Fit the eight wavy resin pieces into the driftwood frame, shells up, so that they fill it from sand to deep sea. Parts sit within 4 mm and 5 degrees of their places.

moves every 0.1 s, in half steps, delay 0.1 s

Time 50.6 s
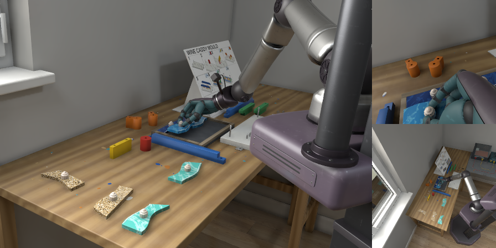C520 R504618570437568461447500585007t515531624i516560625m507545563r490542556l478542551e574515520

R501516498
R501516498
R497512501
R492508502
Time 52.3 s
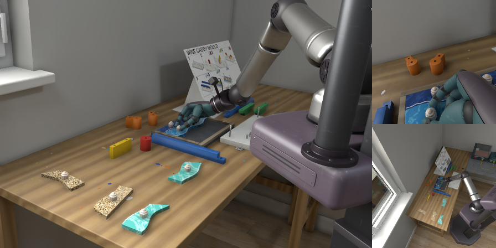C520 R503619570437568461447500585013t515526624i516564626m507545563r490541556l478542551e573514520

R490420430500494500500r500499506l500499503
R483436397500490500500m500499508r500500505l501498506e512418470
R480458376500486500500m500500505r500500503l500500504
R480480364500482500500r500500502l500500503
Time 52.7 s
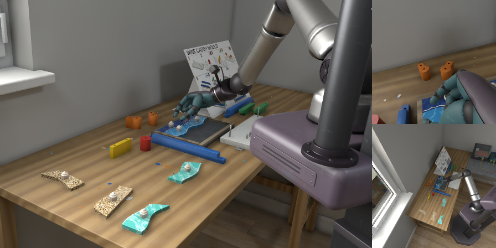C520 R501608559439568459445500583015t515526624i516568626m507543569r490541561l478540555e575501515

R479490358500480500500m500500502r500500502l500500502
R477496357500476500500m500500502
R477498357500474500500r500500502
R476498356500470500500m500500502r500500502l500500501
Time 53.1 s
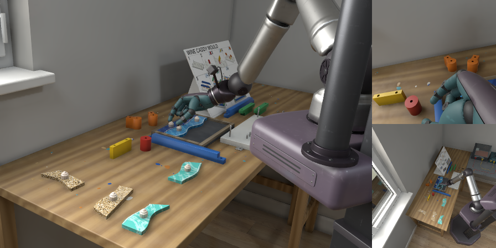C520 R497606536444568453436500577015t515526624i516568626m507544572r490541563l478540558e574495512

R477498357500468500500e485488490
R476498356499466502500m500500502r500500502
R476500359499464502500l501499501
R476506359500462500500
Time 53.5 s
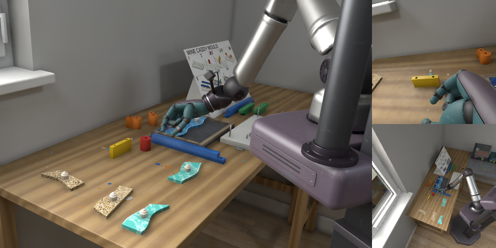C520 R493606513453568444424500564015t515526624i516568626m507543574r490541566l478540559e571493511

R476512359500460500500
R476520359500456500500
R477526362500454500500
R476534366500454500500
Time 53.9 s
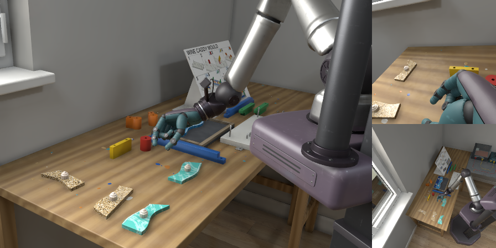C520 R489609490466568435411500546015t515526624i516568626m507544574r490541566l479539560e563495510

R476538373500456500500
R481536393500460500500
R486530418500468500500
R493518448e471524498
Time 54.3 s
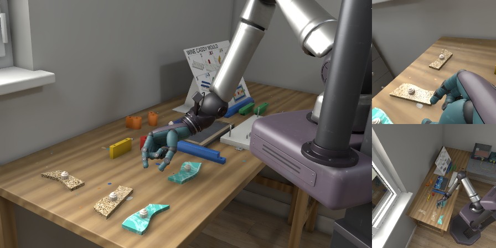C520 R486615470483568429403500523015t515526624i516568626m507544574r490541566l479539560e552501509

hold
hold
hold
hold
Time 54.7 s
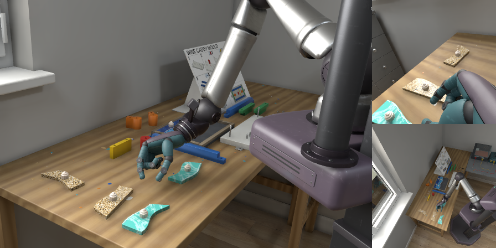C520 R485616466487568428401500517015t515526624i516568626m507544574r490541566l479539560e551502509

R501502477
R500508448
R499512412500498500500
R501518391
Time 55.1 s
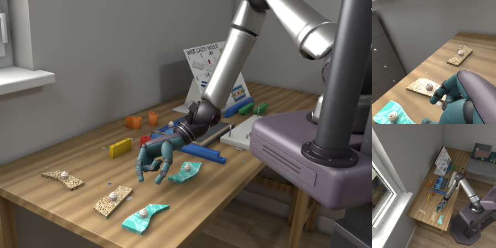C520 R485618459487568428401500517015t515526624i516568626m507544574r490541566l479539560e550504510

R499522390
R500526403
R502530430
R502532456
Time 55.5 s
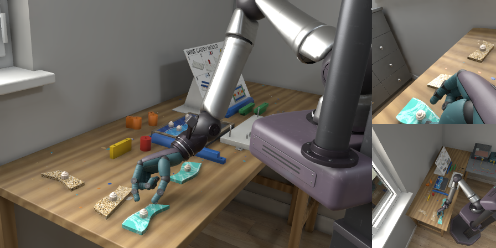C520 R484622443488568428401500516015t515526624i516568626m507544574r490541566l479539560e545512510

R502524478
hold
hold
hold
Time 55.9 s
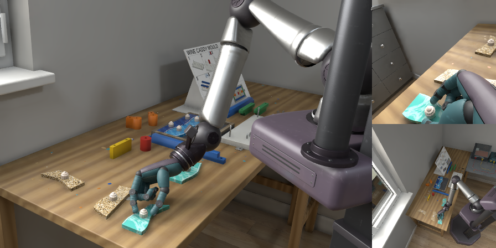C520 R484625440488568428401500516015t515526624i516568626m507544574r490541566l479539560e542515510

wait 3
R503498499
hold
hold
R503500499t500505500i500494500
R503502499
Ri500493500
Rt499504500i500493499
Rt500504500i500497499
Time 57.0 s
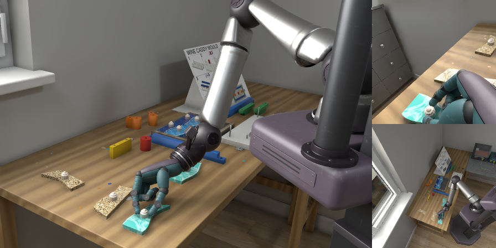C520 R484625440488568428401500516007t515530624i516562626m507544574r490541566l479539560e542515510

Rt500503499i501495499
Rt501508497i502491497m500500497r500500497l500500498
hold
Rt500509498i501490497m500500497l501500497
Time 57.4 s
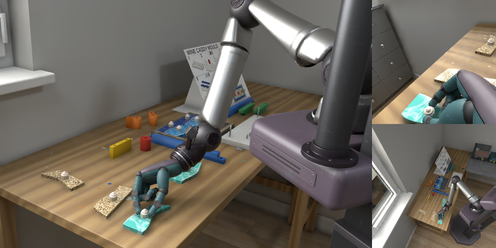C520 R484625440488568428401500516006t515531624i516560626m507544573r490541565l479539559e542515510

Rm500500497r500500497
Rm500500497l501501497
Rt501509498m500500497r500500497
hold
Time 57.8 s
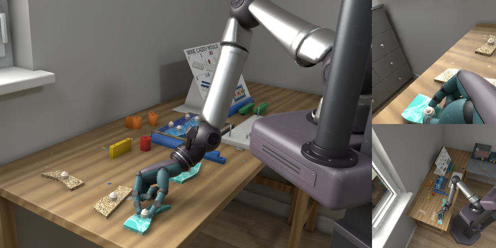C520 R484625440488568428401500516006t515531624i516560626m507544569r491540561l479540555e542515510

Rm500500497r499500497l500500498
R503484499
R503456499
R505420510500504500500m500500497r500501498l500501498
R512390529500508500500
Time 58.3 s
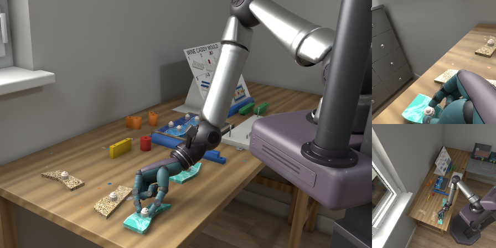C520 R484622440488568428401500516006t515531624i516560626m507544566r490540558l479540553e544510509

R523386560500516500500
R533406593500524500500m500501499r500501499l500501499
R542436620502532501500
R548466637503538499500
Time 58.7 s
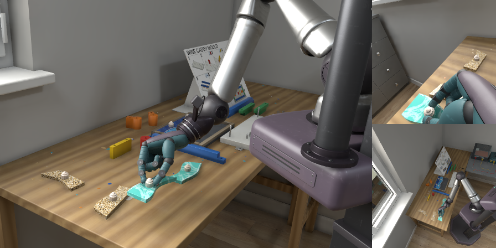C520 R488605451481568429403500526006t515531624i516560626m507545563r490541557l478541551e559493507

R552486642503542499500t501510497r500502499
R552496642504548498500
R549498636504552498500
R546498629505552496500
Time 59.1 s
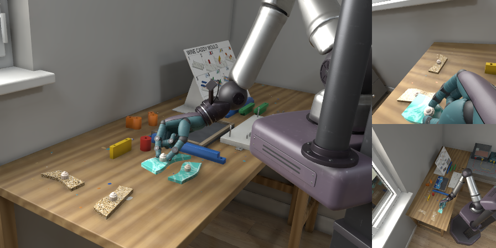C520 R495602474465570437412500548006t515531624i516560626m507545563r490543556l478542551e573488508

R544498621505552496500
R541498614505554496500
R538498607506554494500
R535498601506554494500
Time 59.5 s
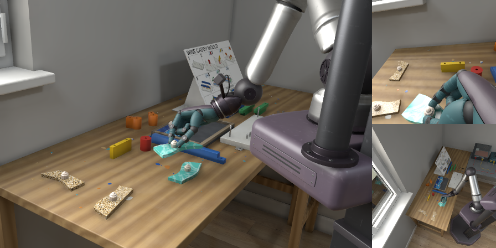C520 R501602495450572452431500572006t515531624i516560626m507545563r490543556l478542551e578485506

R534498595506554494500
R533498593503554495500
R531498589503554495500
R532498587503554495500
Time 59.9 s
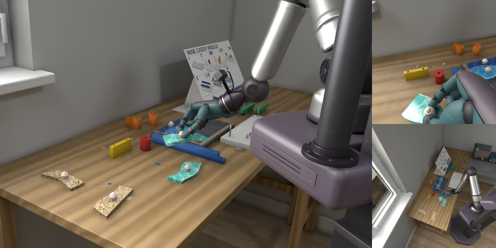C520 R506602511440575470455500589006t515531624i516560626m507545563r490543556l478542551e577482503

R530498583503554495500
R529500580502554494500
R526498578500554496500
R524498577502554497500
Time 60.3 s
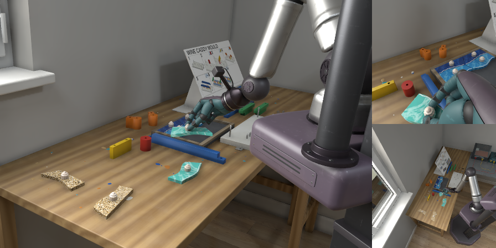C520 R511602526437577489484500599006t515531624i516560626m507545563r490543556l478542551e571480501

R525498576501556498500
R525498573501556498500
R523498572500554500500
R521498571500554500500
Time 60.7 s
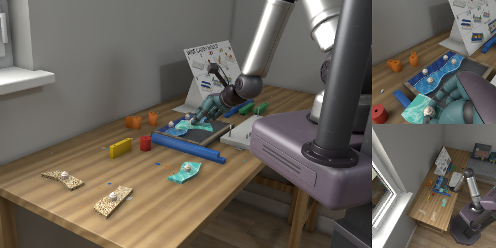C520 R515602539437577509515500599006t515531624i516560626m507545563r490543556l478542551e564479498

R522500569500554500500
R521500568502554501500
R522498566502554501500
R520498565503554502500
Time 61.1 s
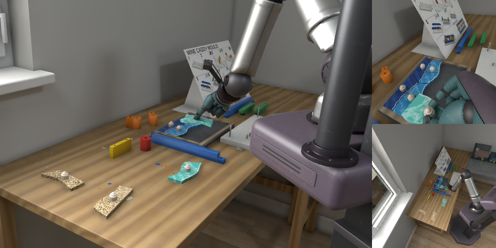C520 R518602551442577527543500590006t515531624i516560626m507545563r490543556l478542551e557481496

R520498565502556504500
R520500562502556504500
R518500564504556505500
R520500562505554503500
